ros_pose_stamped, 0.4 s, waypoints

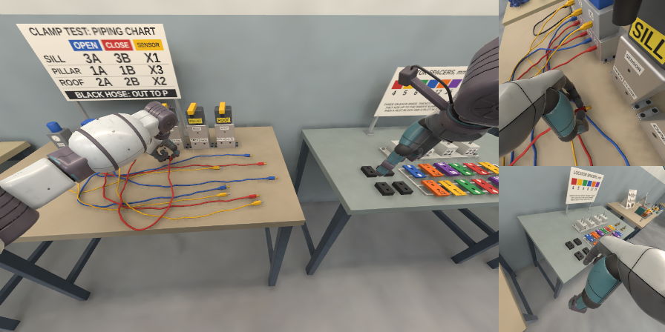R 541 -392 258, 14 17 -98, 50 -86 -7, 60, tips 22 3 153, 21 113 154, 9 54 92. L 898 311 32, 23 -30 -93, 1 -95 31, 0, tips 24 -43 133, 28 -70 136, 9 -56 79. Base. Head -4 40. Camera 227 -6 532, 76 -5 -64, -7 -100 0
right_pose: {position: {x: 0.5406, y: -0.3921, z: 0.2578}, orientation: {x: -0.961, y: -0.253, z: -0.091, w: 0.062}}
right_gripper: {position: 0.0604}
right_thumb: {thumb_x: 0.0216, thumb_y: 0.0025, thumb_z: 0.1528}
right_index: {index_x: 0.0214, index_y: 0.1129, index_z: 0.1545}
right_middle: {middle_x: 0.0090, middle_y: 0.0538, middle_z: 0.0923}
left_pose: {position: {x: 0.8976, y: 0.3112, z: 0.0325}, orientation: {x: 0.981, y: 0.025, z: 0.112, w: 0.157}}
left_gripper: {position: 0.0000}
left_thumb: {thumb_x: 0.0245, thumb_y: -0.0429, thumb_z: 0.1333}
left_index: {index_x: 0.0278, index_y: -0.0703, index_z: 0.1358}
left_middle: {middle_x: 0.0087, middle_y: -0.0556, middle_z: 0.0786}
base: {forward: 0.0000, left: 0.0000, turn_left: 0.000}
head: {pan: -0.070, tilt: 0.699}

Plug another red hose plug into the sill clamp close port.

right_pose: {position: {x: 0.5402, y: -0.3923, z: 0.2574}, orientation: {x: -0.961, y: -0.253, z: -0.091, w: 0.063}}
right_gripper: {position: 0.0607}
right_thumb: {thumb_x: 0.0215, thumb_y: 0.0026, thumb_z: 0.1528}
right_index: {index_x: 0.0214, index_y: 0.1131, index_z: 0.1545}
right_middle: {middle_x: 0.0090, middle_y: 0.0542, middle_z: 0.0919}
left_pose: {position: {x: 0.9093, y: 0.3105, z: 0.0294}, orientation: {x: 0.981, y: 0.024, z: 0.116, w: 0.153}}
left_thumb: {thumb_x: 0.0245, thumb_y: -0.0483, thumb_z: 0.1308}
left_index: {index_x: 0.0283, index_y: -0.0643, index_z: 0.1323}
left_middle: {middle_x: 0.0087, middle_y: -0.0556, middle_z: 0.0785}
base: {forward: 0.0000, left: 0.0001, turn_left: 0.000}
